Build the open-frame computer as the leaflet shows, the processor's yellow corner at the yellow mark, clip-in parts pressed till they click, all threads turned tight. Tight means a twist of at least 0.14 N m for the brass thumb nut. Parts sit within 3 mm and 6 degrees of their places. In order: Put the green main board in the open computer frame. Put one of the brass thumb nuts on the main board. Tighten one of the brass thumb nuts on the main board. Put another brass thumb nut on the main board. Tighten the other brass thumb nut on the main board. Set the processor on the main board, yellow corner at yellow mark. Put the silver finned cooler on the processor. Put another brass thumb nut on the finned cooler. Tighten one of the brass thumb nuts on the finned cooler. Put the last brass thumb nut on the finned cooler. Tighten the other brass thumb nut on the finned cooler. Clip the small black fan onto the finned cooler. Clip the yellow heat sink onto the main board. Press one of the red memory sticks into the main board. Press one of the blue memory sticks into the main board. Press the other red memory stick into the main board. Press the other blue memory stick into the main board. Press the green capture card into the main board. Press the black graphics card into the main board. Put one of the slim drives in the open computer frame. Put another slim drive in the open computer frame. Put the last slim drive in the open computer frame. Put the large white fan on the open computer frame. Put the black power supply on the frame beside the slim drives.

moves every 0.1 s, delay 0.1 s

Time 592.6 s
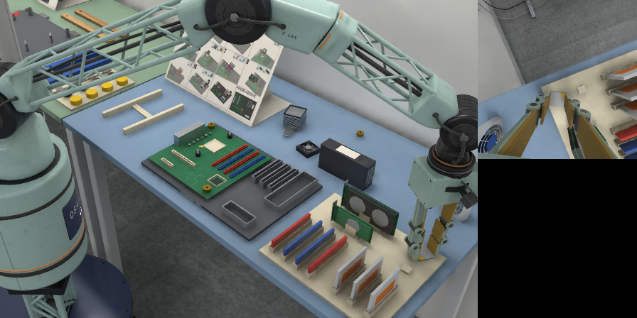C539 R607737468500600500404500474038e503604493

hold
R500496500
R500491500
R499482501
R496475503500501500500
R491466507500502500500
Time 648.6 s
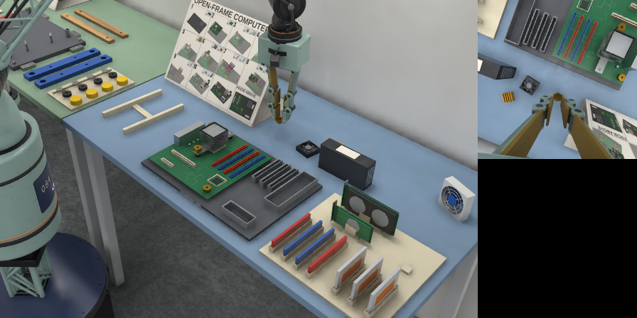C539 R527722584502600500409502541020e439554571

R447495497500471503500
R449497498500472503500
R452498498499474503500
R461502498499479502500
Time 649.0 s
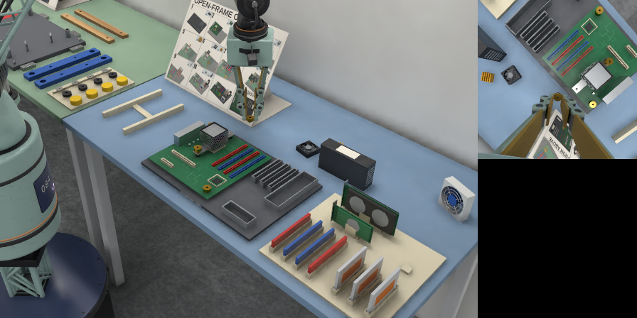C539 R507720583502600500400502505020e430546571

R472506499500485502500
R485508499500492503500
R495507500
R499505500500499502500
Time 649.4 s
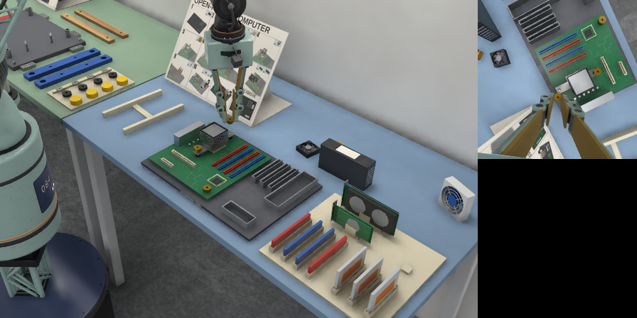C539 R495722583501600500402501482020e424542571

hold
hold
R501500500500500499500
hold
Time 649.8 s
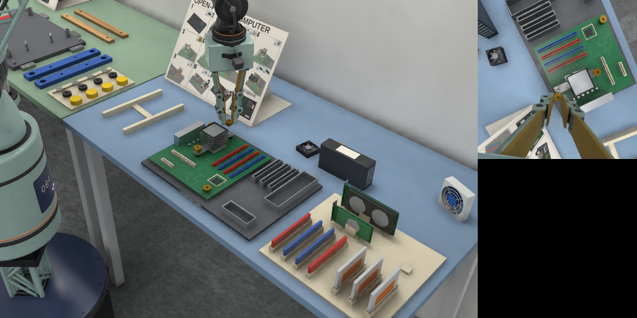C539 R494723583499600500402499481020e426543571

hold
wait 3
R500500498
R500502495
R500504493
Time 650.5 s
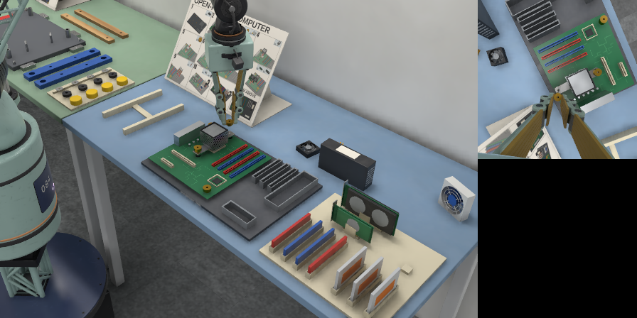C539 R495723582500600500402500481020e426543571

R501505493
R500505495
R500505498
R500505500499500500500
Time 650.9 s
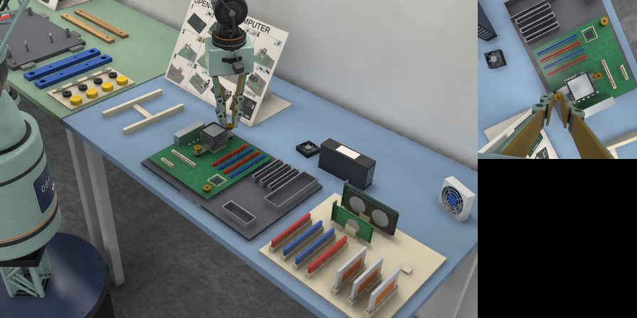C539 R495725580500600500402500481020e428545569

R500504500
hold
hold
hold
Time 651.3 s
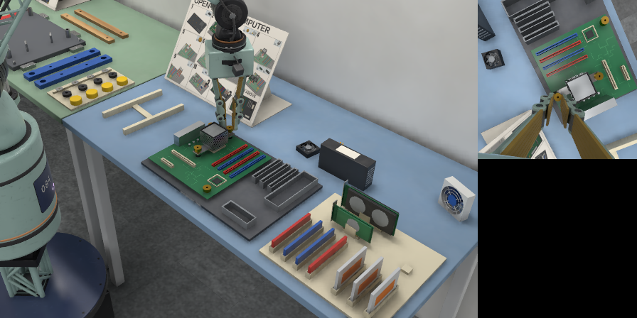C539 R495727580500600499402500481020e428545570

R500502500
R500503500500503500500
R501503500500517500500
R501501500500533500500
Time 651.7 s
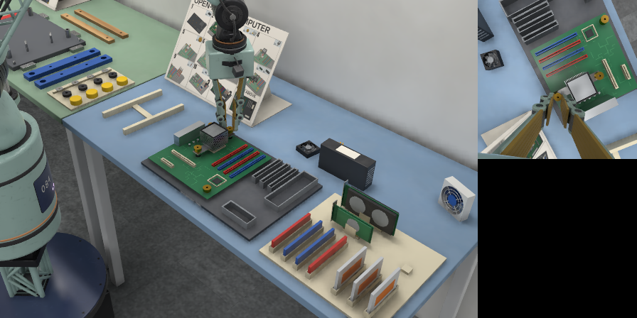C539 R495727580500600499401499485020e429545570

R502501500500542500500
R502501500500543500500
R502501499500543500500
R501501499500543500500
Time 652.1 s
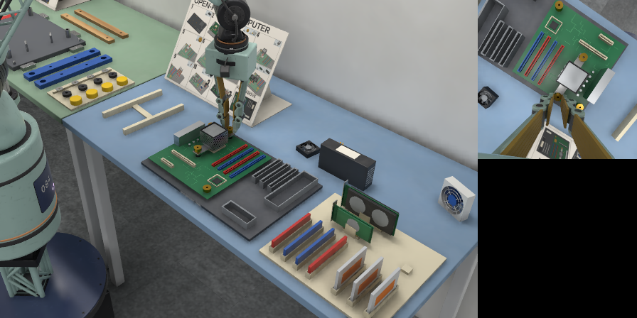C539 R496727580499600499409500542020e430546570

R500501499500531499500
R500501500500514500500
R499501500
hold
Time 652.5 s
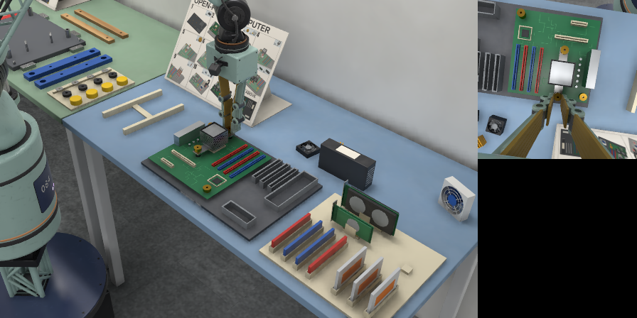C539 R497727579500600500429500570020e430546569

R499501500500500500510
R499501500500501500506
hold
R500500500500500500500
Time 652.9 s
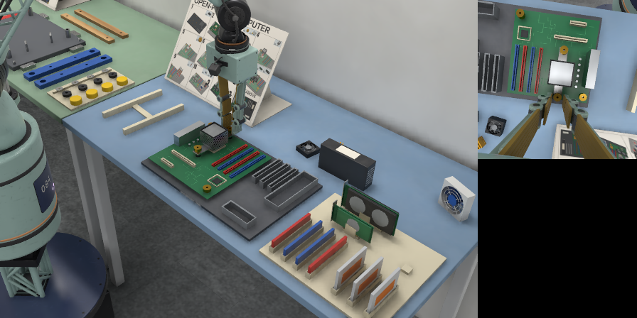C539 R496728579500600500430500571030e430546569

hold
R502498502
R504496504
R503496505
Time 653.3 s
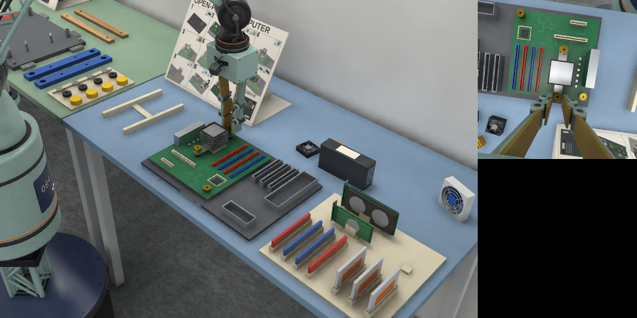C539 R497727580500600500429500571026e430546569

R499498505
R494500500
R490501493
R486501489
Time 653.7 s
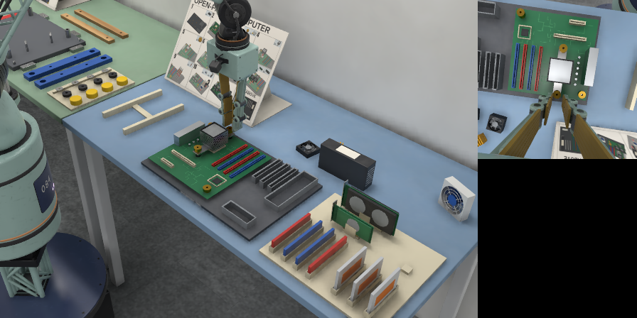C539 R497726580500600499429501571027e429546570

R485501488
R491500489
R499500491
R507500498
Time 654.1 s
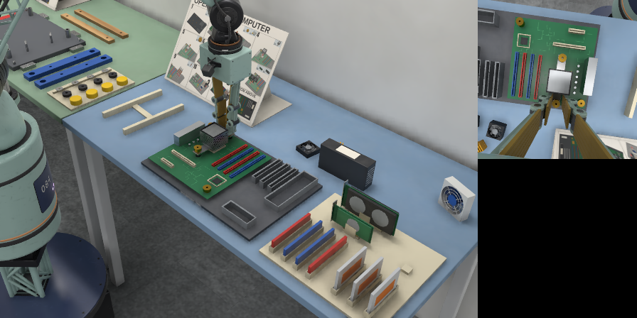C539 R493726576500600500429500571026e427544567

R511501505
R513501511
R514500512
R509500511
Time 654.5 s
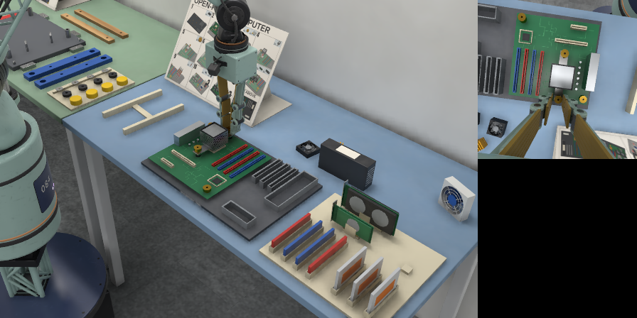C539 R496726578499600500429499571026e429545568

R500500509
R492500503
R488500495
R486500489
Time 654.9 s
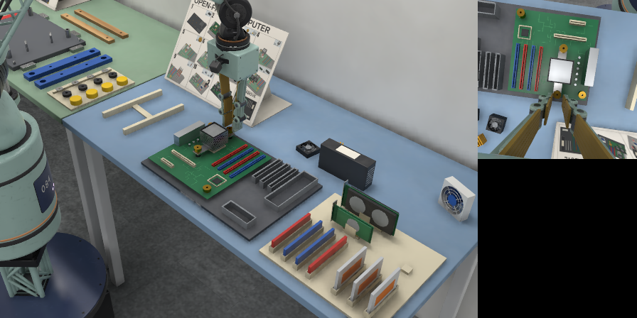C539 R497726580500600499429500571027e429546570

R486500488
R490500489
R499500491
R507500497
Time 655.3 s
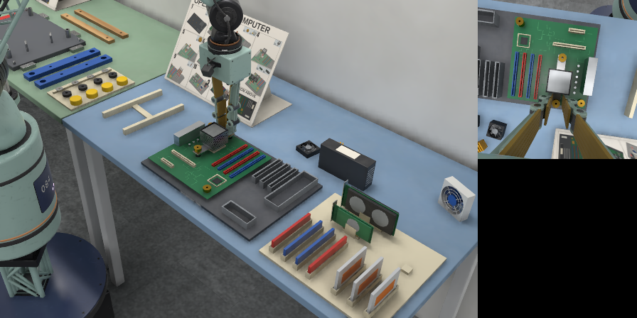C539 R493726576500600500429501571026e427544567

R511500505
R514501511
R514501512
R508501511
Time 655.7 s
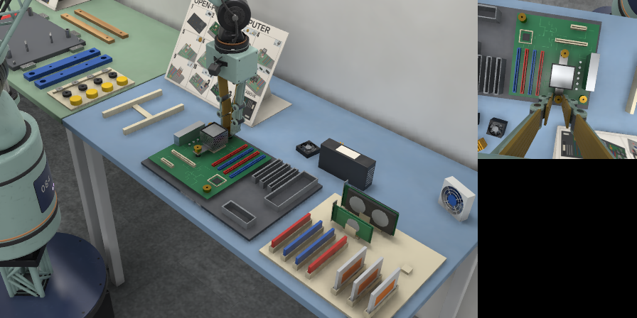C539 R496726578498600500429499571027e429546568

R501500510
R492500503
R488500495
R486500489
